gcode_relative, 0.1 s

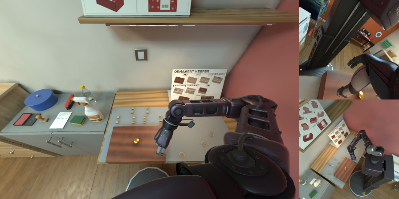R 229 -139 199, -1 2 -100, -63 78 2, 66, tips 13 0 104, 20 79 106, 5 78 105, -9 34 55, -18 33 50. Base. Head -20 50. Camera 122 -29 705, 60 -22 -77, -34 -94 0

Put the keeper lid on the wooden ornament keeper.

M2
